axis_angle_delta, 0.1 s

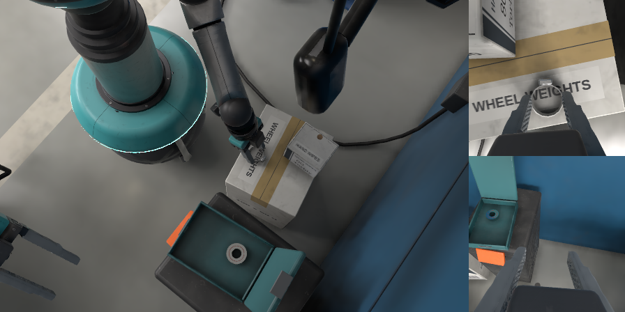R 484 -81 734, 47 56 -68, 77 -63 1, 52. L 225 285 351, 17 20 -96, 75 -66 -1, 38. Camera 516 195 1473, -25 3 -97, 13 99 0

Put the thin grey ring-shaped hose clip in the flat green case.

right position: 0.0 0.0 0.0
left position: -0.4 -0.7 2.7; gripper: 3.0
